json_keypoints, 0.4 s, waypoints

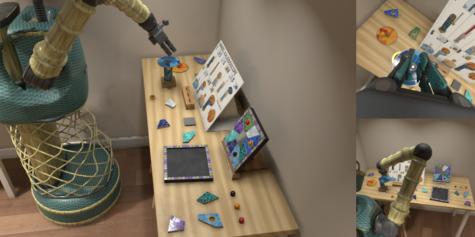R 631 74 1016, 50 23 -84, 41 -91 -1, 16. Camera 607 -1490 1808, 3 78 -62, 100 -4 0
{"arm": {"points": [571.2, 46.4, 1116.1, 623.8, 90.4, 1015.9, 638.3, 57.6, 1015.6]}}

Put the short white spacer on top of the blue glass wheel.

{"arm": {"points": [571.5, 47.0, 1106.4, 627.3, 83.7, 1006.2, 635.4, 65.4, 1006.1]}}
